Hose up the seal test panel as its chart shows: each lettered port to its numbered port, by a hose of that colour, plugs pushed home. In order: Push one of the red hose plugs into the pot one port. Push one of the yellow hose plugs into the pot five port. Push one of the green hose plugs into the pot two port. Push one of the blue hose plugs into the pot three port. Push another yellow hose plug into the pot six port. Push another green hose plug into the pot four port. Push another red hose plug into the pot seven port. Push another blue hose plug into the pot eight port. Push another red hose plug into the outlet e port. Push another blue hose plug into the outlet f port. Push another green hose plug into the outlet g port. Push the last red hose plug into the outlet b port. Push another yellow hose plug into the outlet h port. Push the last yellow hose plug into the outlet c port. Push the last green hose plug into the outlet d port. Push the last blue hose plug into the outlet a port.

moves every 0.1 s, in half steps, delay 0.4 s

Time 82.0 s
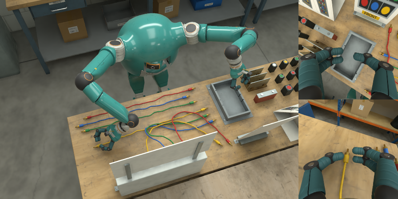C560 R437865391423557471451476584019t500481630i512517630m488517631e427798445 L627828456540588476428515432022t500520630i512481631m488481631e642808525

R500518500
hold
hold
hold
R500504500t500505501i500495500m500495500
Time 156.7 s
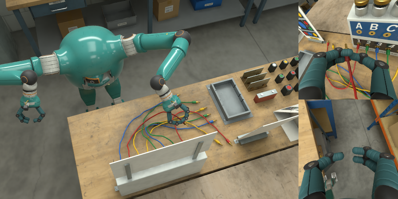C560 R360826404487582444402482496018t500482629i512517631m488517630e300803455 L543823400552564443416523450000t500511630i512502626m488486633e547788501

L414514454499532504500t500492495m500514492
L424518453501530504500t500491494
L441520455500520502500
L459524459t500492495
L469528460
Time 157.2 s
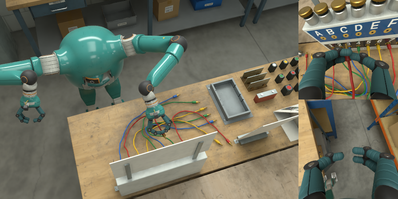C560 R360826404487582444402482496018t500482629i512517631m488517630e300803455 L518825386531564430405521478001t500512630i512500627m488487632e541786491

L477528465e475504465
L486518479
L496504493
hold
hold
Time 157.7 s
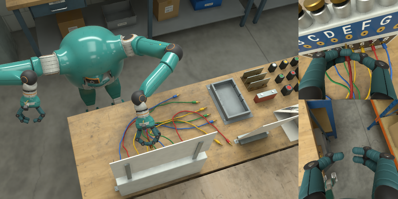C560 R360826404487582444402482496018t500482629i512517631m488517630e300803455 L505832374522565427403520489001t500512631i512500627m488487632e535789480

L500500500
L500500498
L501502489502500501500
L503502481505500503500
L504502476507500502500
L505502478
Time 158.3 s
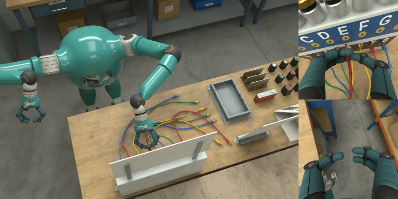C560 R360826404487582444402482496018t500482629i512517631m488517630e300803455 L504833373522565427403520489001t500512631i512500627m488487632e533789477

L506502482
L505500486
L502500491
Lt500490494i500501499m500515491
Lt500488492i500502498m500516490
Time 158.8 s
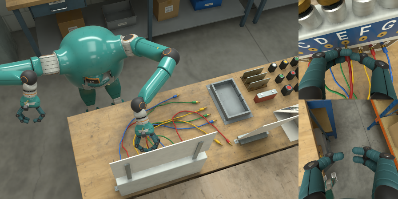C560 R360826404487582444402482496018t500482629i512517631m488517630e300803455 L505834368521568430402519490001t500512631i512500627m488487632e530790474

Lt500487491i500504498m500518489
Lt500485489i500505497m500519487
Lt500483488i500505497m500521487
L502500493t500483487i500505496m500521486
L504500491t500481487i500506496m500523486
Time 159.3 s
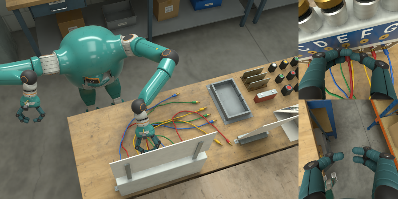C560 R360826405487582444402482496018t500482629i512517631m488517630e300803455 L505834366521568430402519490001t500512631i512501626m488487632e530791472

L505498486
L507498486
L505500488
hold
L503500489
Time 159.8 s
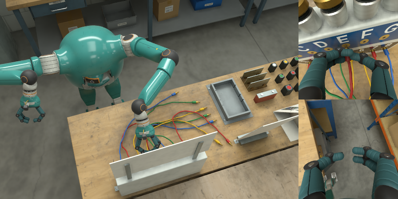C560 R360826405487582444402482496018t500482629i512517631m488517630e300803455 L505834366521568430402519490000t500512630i512503626m488487632e529791472

hold
hold
L503500495t500486491i500505497m500518490
L501500498t500495497i500502499m500507497
L500500500t500501500i500499500m500499500
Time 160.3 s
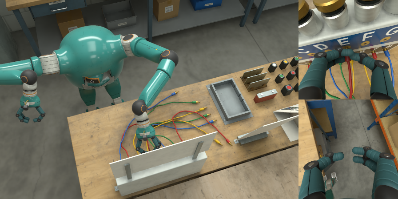C560 R360826405487582444402482496018t500482629i512517631m488517630e300803455 L506834365521568430402519490000t500511631i512503626m488487632e529791471

L500498502500502498500t500502500i500498500m500498500
L498500507496504493500t500503500i500496500m500496500
L495502514491506490500t500505500i500495500m500495500
L494504518489506488500t500506499i500485502m500494499
L494504518491506488500t500504499i500485503m500499499
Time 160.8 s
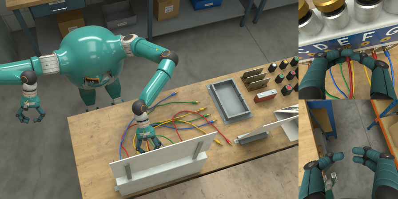C560 R360826404487582444402482496018t500482629i512517631m488517630e300803455 L506834365521568430402519490000t500512631i512502627m488487632e529791472

L496502509494504491500i500488503m500501499
hold
L500502500i500497501
Lt500499500
Lt500494500i500503501m500505500
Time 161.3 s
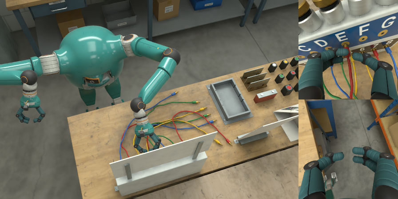C560 R360826404487582444402482496018t500482629i512517631m488517630e300803455 L505834368523561424404527493016t500518630i512490628m488481632e532791475

Li500504501m500506500
Li500504500m500506499
Lt500501499i500501500m500501499
Lt500497497i500504498m500504498
Lt500498500i500503500m500502500
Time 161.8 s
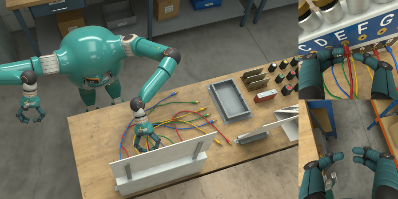C560 R360826404487582444402482496018t500482629i512517631m488517630e300803455 L505834368523560423404529493016t500517630i512484630m488483631e532791475

Lt500496498i500504498m500504498
Lt500490495i500508496m500509496
Lt500499500i500501500m500502500
L498502500t500496499i500504499m500504499
Lt500504503i500496503m500497502
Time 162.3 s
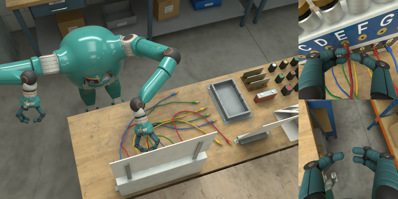C560 R360826404487582444402482496018t500482629i512517631m488517630e300803455 L505834368523560423404529493005t500512629i512490630m488490630e532791475

Lt500504503
Lt500505504m500497502
L502500493t500502501m500497501
L505500488m500499500
L506498484t500499499m500501500
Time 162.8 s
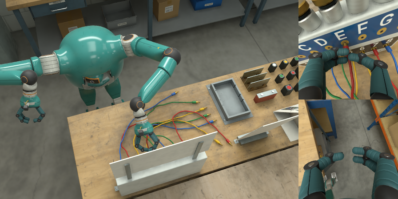C560 R360826404487582444402482496018t500482629i512517631m488517630e300803455 L504835369523560423404529493000t500509628i512493629m488492630e532791475

L508498482m500500501
L509498479m500499502
L511498477500500500500i500498502m500498503
L510500475t500498499i500497502
L508502475i500499501m500497504
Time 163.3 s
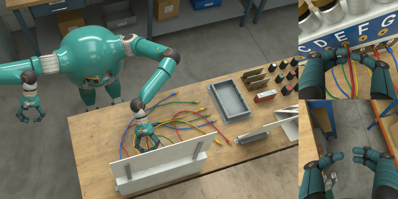C560 R360826405487582444402482496018t500482629i512517631m488517630e300803455 L505835367523560424404529493004t500512630i512492629m488491629e532791474

Lt500496498i500502499m500499503e492498494
Li500503499
Lm500499503
hold
L506500482m500499503
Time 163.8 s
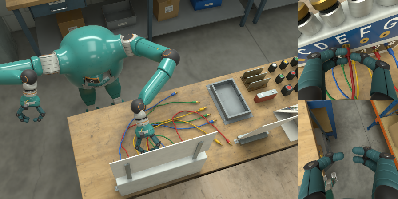C560 R360826405487582443402482496018t500482629i512517631m488517630e300803455 L506834366523561424404529493005t500513629i512490630m488492627e531792473

L505500488t500498499i500499500m500497503
L503500495t500502500i500494501m500494504
L501500498t500505500i500492501m500491504
L502500500t500505501i500492501m500491504
Lm500490505
L502498501i500498500m500491505
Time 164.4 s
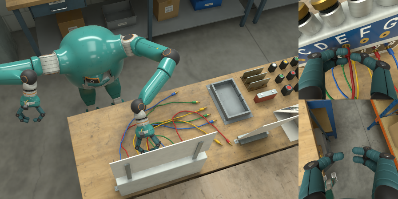C560 R360826405487582444402482496018t500482629i512517631m488517630e300803455 L506834366523560424404528494004t500513629i512491630m488492626e531791473

L496492517m500496502
L493484537500498500500m500501500
L497474546500488500500m500502499
L506468548500478500500m500502499
L513468550500470498500
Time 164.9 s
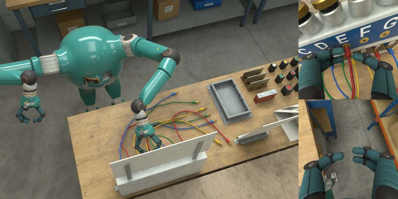C560 R360826404487582444402482496018t500482629i512517631m488517630e300803455 L506834366523560424404529494019t500518630i512483631m488481632e531791474

L522476556500464498500
L532492562498462500500e498480517
L539508566498462500500e503484520
L544518569500462498500
L546522569500462498500
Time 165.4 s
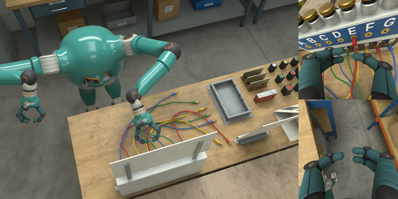C560 R360826404487582444402482496018t500482629i512517631m488517630e300803455 L507827379536560428407529477018t500518630i512483631m488483631e532786479

L546524569500462500500
L548526568500462500500
L546526567500462500500
L546524569500462500500
L546524569500462500500e512504514
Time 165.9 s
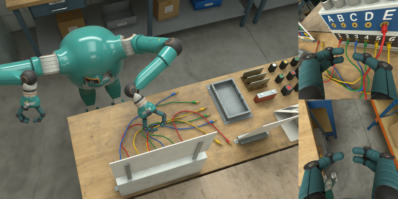C560 R360826404487582444402482496018t500482629i512517631m488517630e300803455 L519830398559558444421528446018t500518630i512483631m488483631e534783484

L548524568500462498500e512504514
L546524567500462498500e514506515
L546526567500462500500
L542526568500462500500
L538530569500462500500
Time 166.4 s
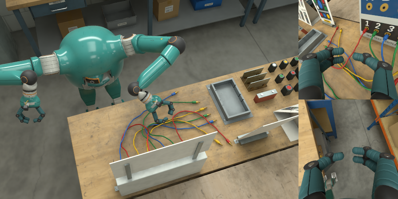C560 R360826404487582444402482496018t500482629i512517631m488517630e300803455 L532837417574558466444527422018t500518630i512483631m488483631e538785488

L528534569500462498500
L520538571500462498500e506504507
L512542571500462500500e499496502
L503544571498462500500e502504500
L496548573498462500500
